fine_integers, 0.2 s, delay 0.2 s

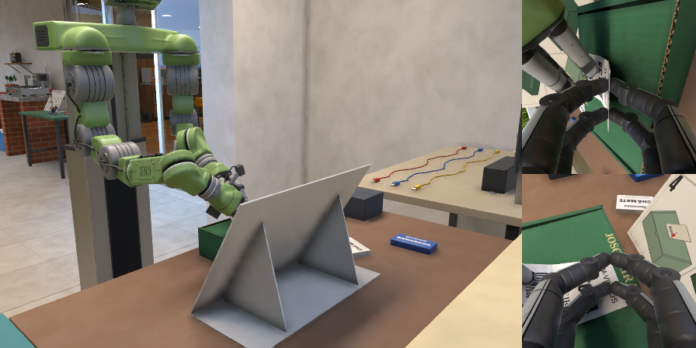R 639 -146 104, 40 68 -61, 86 -50 1, 0, tips 18 -5 146, 18 8 146, -18 8 146, -18 -4 145. L 554 -122 111, 75 -16 -64, -63 14 -77, 0, tips 18 5 146, 18 -7 146, -18 -6 146, -18 6 145. Base. Camera 1240 -1049 484, -53 81 -23, 84 55 -1
63912,-14579,10427,-21536,-12440,-10641,0,1840,-494,14578,1842,809,14632,-1842,797,14557,-1842,-448,14535,55422,-12208,11144,-15315,19074,-8821,0,1836,507,14610,1842,-663,14625,-1842,-637,14578,-1842,552,14547,0,0,0

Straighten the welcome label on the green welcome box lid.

63701,-14454,8759,-21565,-12418,-10532,0,1839,-232,14456,1842,342,14449,-1842,521,14417,-1842,-134,14435,55359,-12167,11243,-15371,19067,-8903,117,1836,839,14656,1842,-996,14642,-1842,-983,14601,-1842,849,14591,-2,-4,3
